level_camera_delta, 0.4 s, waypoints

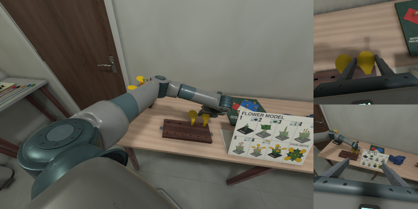R 465 36 -78, 4 62 78, 100 -2 -4, 128. L 349 587 495, 6 88 46, 99 1 -14, 70. Base. Head 39 44. Camera 1515, 0 70 72, 100 0 0

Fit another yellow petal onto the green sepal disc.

R500500500500500500500 L500479500499500500494
